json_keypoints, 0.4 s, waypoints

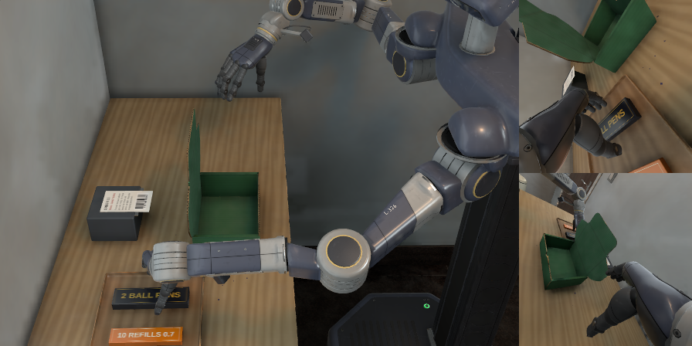R 501 -231 1019, 18 13 -97, 68 70 22, 96, tips 15 -12 123, 21 106 124, 4 106 125, -13 107 122, -28 104 102. L 677 243 816, 31 1 -95, -2 100 1, 81, tips 15 1 124, 21 -94 126, 4 -95 125, -12 -95 122, -28 -97 106. Base. Camera 478 1131 1830, -1 -79 -62, -100 1 0
{"right": {"points": [478.9, -246.4, 1136.0, 461.6, -272.0, 1006.3, 540.4, -190.7, 1031.7], "thumb": [15.0, -12.1, 123.1], "index": [21.1, 105.7, 124.2], "middle": [4.0, 106.4, 125.3], "ring": [-12.5, 106.7, 121.6], "little": [-28.1, 104.4, 102.2]}, "left": {"points": [639.3, 240.8, 930.4, 675.5, 292.9, 816.8, 677.7, 192.3, 816.0], "thumb": [15.3, 1.3, 124.2], "index": [20.9, -93.5, 125.5], "middle": [4.1, -95.2, 125.2], "ring": [-12.4, -95.5, 121.5], "little": [-28.1, -97.2, 105.7]}, "base": [0.0, 0.0, 0.000]}

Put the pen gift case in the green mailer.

{"right": {"points": [478.8, -246.2, 1136.0, 461.5, -271.8, 1006.3, 540.3, -190.5, 1031.7], "thumb": [14.9, -12.0, 123.1], "index": [21.1, 105.6, 124.3], "ring": [-12.6, 106.7, 121.6]}, "left": {"points": [643.7, 240.5, 915.6, 680.1, 284.2, 801.9, 681.9, 200.7, 801.1], "thumb": [15.3, -8.9, 124.2], "index": [20.9, -85.3, 125.4], "middle": [4.1, -87.0, 125.2], "ring": [-12.4, -87.2, 121.5], "little": [-27.1, -83.2, 109.6]}, "base": [-0.2, -0.2, 0.000]}
